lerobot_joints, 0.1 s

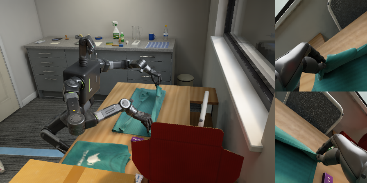R joints 74 58 -72 114 -150 63 -115, 580 -245 59, 29 0 -96, 96 0 29, 0, tips 15 38 125, 22 51 126, 8 51 126, -13 47 122, -28 49 109. L joints 71 58 -53 117 45 -77 52, 557 260 130, 21 0 -98, -98 0 -21, 0, tips 16 -38 125, 22 -51 126, 4 -47 125, -13 -47 122, -28 -49 109. Torso joints 191. Base. Camera 806 -1339 879, -23 86 -45, 97 24 -4
{"right_j1.pos": 74.2, "right_j2.pos": 58.4, "right_j3.pos": -72.3, "right_j4.pos": 114.1, "right_j5.pos": -149.7, "right_j6.pos": 62.6, "right_j7.pos": -115.3, "right_grip.pos": 0, "right_thumb_x.pos": 15.4, "right_thumb_y.pos": 38.3, "right_thumb_z.pos": 124.8, "right_index_x.pos": 21.8, "right_index_y.pos": 51.5, "right_index_z.pos": 126.0, "right_middle_x.pos": 8.4, "right_middle_y.pos": 50.7, "right_middle_z.pos": 126.1, "right_ring_x.pos": -12.5, "right_ring_y.pos": 47.3, "right_ring_z.pos": 121.9, "right_little_x.pos": -27.9, "right_little_y.pos": 49.2, "right_little_z.pos": 109.2, "left_j1.pos": 71.1, "left_j2.pos": 58.4, "left_j3.pos": -52.7, "left_j4.pos": 117.2, "left_j5.pos": 44.6, "left_j6.pos": -76.6, "left_j7.pos": 51.6, "left_grip.pos": 0, "left_thumb_x.pos": 15.8, "left_thumb_y.pos": -37.8, "left_thumb_z.pos": 125.3, "left_index_x.pos": 21.8, "left_index_y.pos": -51.3, "left_index_z.pos": 126.0, "left_middle_x.pos": 4.0, "left_middle_y.pos": -47.2, "left_middle_z.pos": 125.4, "left_ring_x.pos": -12.6, "left_ring_y.pos": -46.6, "left_ring_z.pos": 121.9, "left_little_x.pos": -28.0, "left_little_y.pos": -48.5, "left_little_z.pos": 109.4, "t1.pos": 190.9, "forward.pos": 0.0, "left.pos": 0.0, "turn_left.pos": 0.0}

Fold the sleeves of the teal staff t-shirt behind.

{"right_j1.pos": 72.4, "right_j2.pos": 59.8, "right_j3.pos": -72.3, "right_j4.pos": 116.6, "right_j5.pos": -153.5, "right_j6.pos": 62.0, "right_j7.pos": -112.7, "right_grip.pos": 1, "right_thumb_x.pos": 20.4, "right_thumb_y.pos": 79.4, "right_thumb_z.pos": 101.9, "right_index_x.pos": 18.3, "right_index_y.pos": 25.8, "right_index_z.pos": 112.8, "right_middle_x.pos": 4.7, "right_middle_y.pos": 37.6, "right_middle_z.pos": 118.7, "right_ring_x.pos": -12.5, "right_ring_y.pos": 47.5, "right_ring_z.pos": 121.8, "right_little_x.pos": -27.7, "right_little_y.pos": 49.9, "right_little_z.pos": 109.2, "left_j1.pos": 68.5, "left_j2.pos": 61.4, "left_j3.pos": -52.3, "left_j4.pos": 122.3, "left_j5.pos": 43.9, "left_j6.pos": -76.5, "left_j7.pos": 54.4, "left_grip.pos": 0, "left_thumb_x.pos": 20.6, "left_thumb_y.pos": -80.7, "left_thumb_z.pos": 101.3, "left_index_x.pos": 18.0, "left_index_y.pos": -25.0, "left_index_z.pos": 112.8, "left_middle_x.pos": 5.6, "left_middle_y.pos": -36.4, "left_middle_z.pos": 119.1, "left_ring_x.pos": -12.6, "left_ring_y.pos": -46.5, "left_ring_z.pos": 121.9, "left_little_x.pos": -27.8, "left_little_y.pos": -49.3, "left_little_z.pos": 109.4, "t1.pos": 190.9, "forward.pos": 0.0, "left.pos": 0.0, "turn_left.pos": 0.0}
